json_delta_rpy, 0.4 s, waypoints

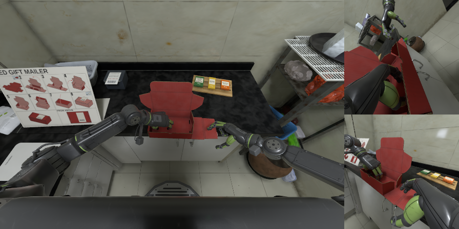R 353 -199 851, 4 61 -79, 92 29 27, 75, tips 15 2 124, 24 92 125, 6 92 125, -10 40 67, -22 39 60. L 428 50 812, 25 -1 -97, -14 99 -5, 42, tips 15 -18 124, 24 -75 125, 6 -75 125, -10 -40 66, -21 -39 59. Base. Head 0 55. Camera 90 -1 1413, 57 0 -82, 0 -100 0

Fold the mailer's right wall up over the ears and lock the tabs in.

{"right": {"position": {"x": -16.5, "y": -5.6, "z": -11.3}, "rotation": {"roll": -4.9, "pitch": -12.0, "yaw": -6.4}, "thumb": {"thumb_x": 0.0, "thumb_y": -0.4, "thumb_z": 0.2}, "index": {"index_x": 0.1, "index_y": 0.7, "index_z": 0.1}, "middle": {"middle_x": 0.2, "middle_y": 0.2, "middle_z": -0.5}, "ring": {"ring_x": -0.1, "ring_y": 0.0, "ring_z": 0.1}, "little": {"little_x": 0.2, "little_y": 0.0, "little_z": 0.1}}, "left": {"position": {"x": -1.3, "y": 0.3, "z": -11.4}, "rotation": {"roll": -0.8, "pitch": 0.4, "yaw": -0.2}, "grip": 0.28, "thumb": {"thumb_x": 4.1, "thumb_y": -5.7, "thumb_z": 0.4}, "index": {"index_x": 0.0, "index_y": 0.0, "index_z": 0.1}, "ring": {"ring_x": 0.0, "ring_y": 0.0, "ring_z": -0.4}, "little": {"little_x": 0.0, "little_y": 0.1, "little_z": -0.1}}, "base": {"forward": 0.1, "left": -0.1, "turn_left": 0.0}}
